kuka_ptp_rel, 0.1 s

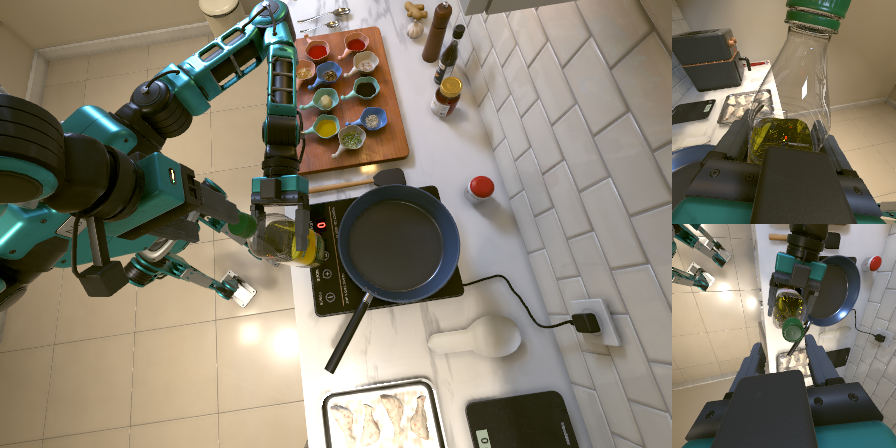R joints 154 -8 -117 58 -24 87 92, 389 110 430, 19 19 -96, 55 79 26, 56. L joints 92 83 -85 132 109 -19 -30, 430 150 266, 57 -79 -23, -82 -51 -25, 78. Torso joints 229. Camera 615 127 812, -22 20 -96, 80 60 -6

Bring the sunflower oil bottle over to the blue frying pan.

R: PTP_REL {A1 -0.39, A2 0.11, A3 0.44, A4 -0.15, A5 -0.24, A6 0.12, A7 11.82}
L: PTP_REL {A1 -0.38, A2 -0.83, A3 -0.03, A4 -0.08, A5 0.67, A6 0.03, A7 -1.17}
L: GRIP(62.0)
SET_torso({t1 0.9})
